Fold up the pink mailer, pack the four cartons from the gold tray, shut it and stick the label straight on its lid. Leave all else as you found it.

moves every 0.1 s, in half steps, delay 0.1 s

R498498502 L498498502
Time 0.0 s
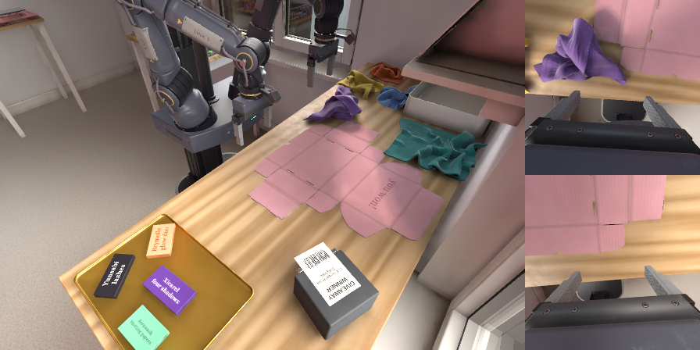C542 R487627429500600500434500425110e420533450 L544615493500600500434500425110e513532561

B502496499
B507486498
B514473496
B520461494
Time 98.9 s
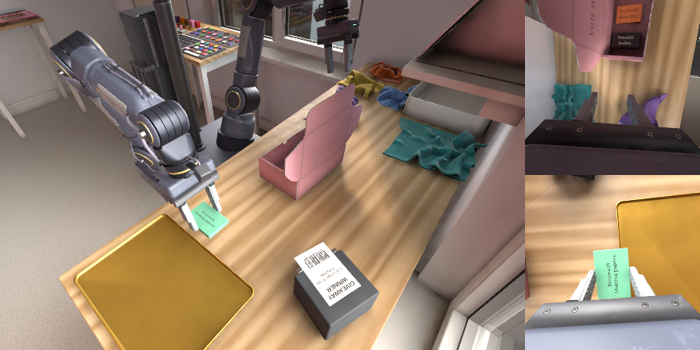C542 R464628353519597483434500425057e393561413 L552594461513593464432534565050e490561534

R552496596500504500500
R555496594
R561496593502504500500
R564496585
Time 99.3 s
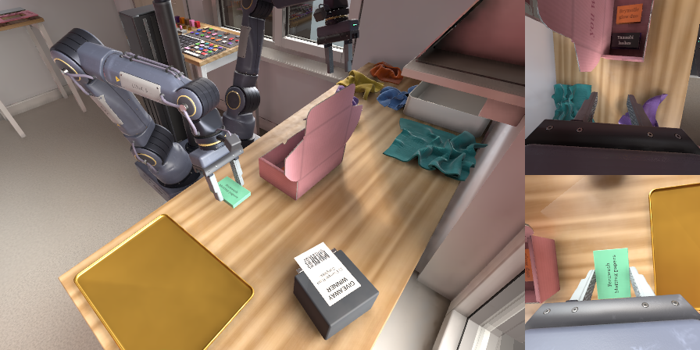C542 R477627375519597482432500427057e394560415 L552594461513593464432534565050e490561534

R572498584500504498500
R576498580
R576498576
R579498575e573500518
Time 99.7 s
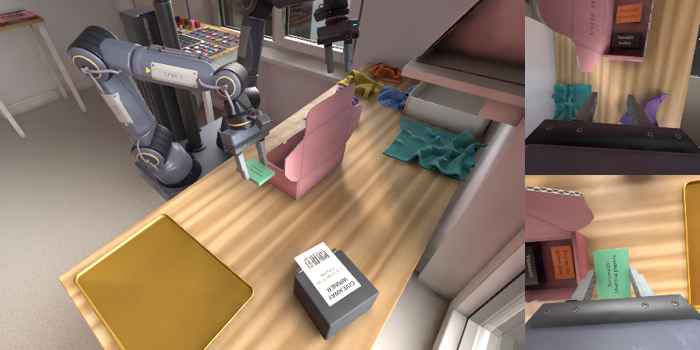C542 R491627390519597482430500428057e402559415 L552594461513592464432534565050e490561534

R579500575
R581502575
R576512562
R569520551
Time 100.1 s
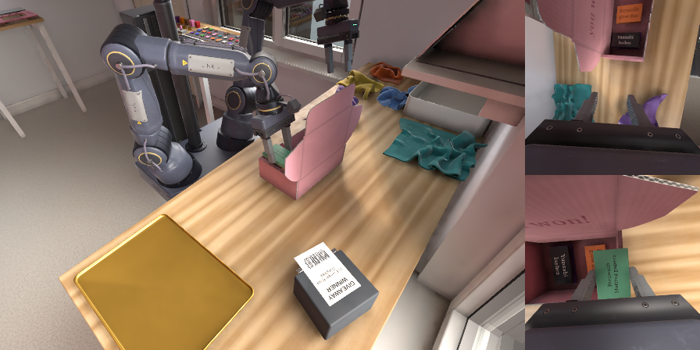C542 R510628407519597482430500428057e422560420 L552594461513592464432534565050e489561534

R541516530
hold
hold
hold
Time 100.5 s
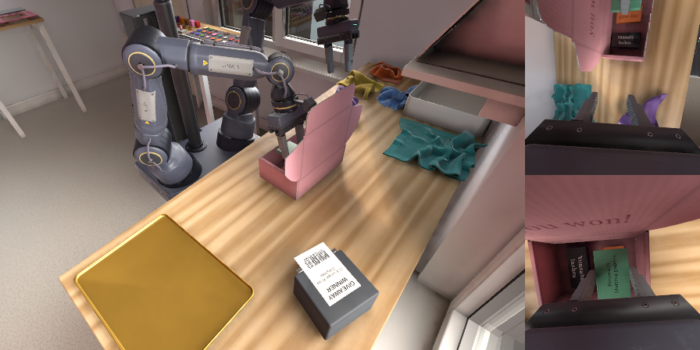C542 R516630411519597482431500428057e427562422 L552594461513592464432534565050e489561534

hold
hold
R498498498
R496498498
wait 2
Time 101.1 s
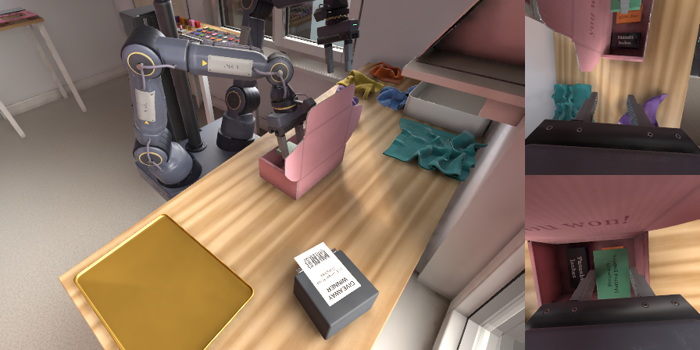C542 R516630411519597482431500428057e427562422 L552594461513592464432534565050e489561534

hold
R500530496500502500500
R503560492
R503576494
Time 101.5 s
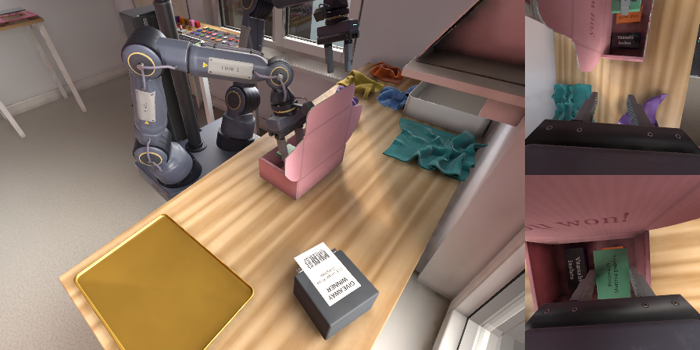C542 R516637410519597482430500429057e429562421 L552594461513592464432534565050e489561534

R500570498
R498552502
R498528502500500500512
R498510500
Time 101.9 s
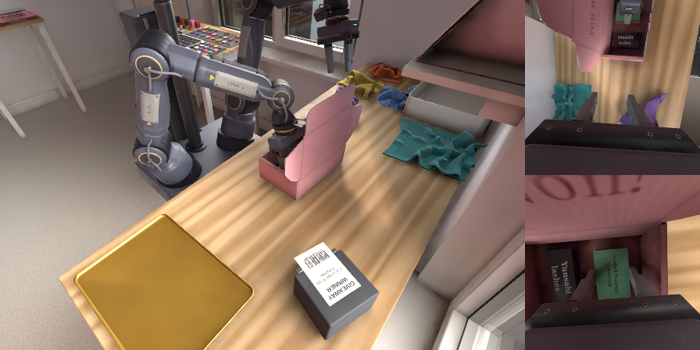C542 R516647410519597482430500429057e432563421 L552594461513592464432534565050e489561534

R498502500
hold
hold
hold
R496478502
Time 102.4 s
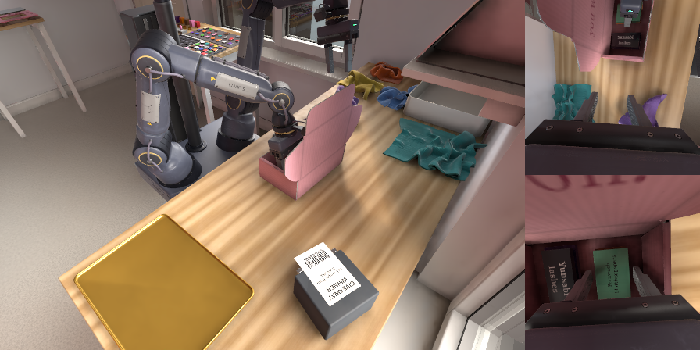C542 R516648410518597482430500429069e432564421 L552594461513592464432534565050e489561534

R496456502
R496422504
R492404503500498500461
R476412496500492496500
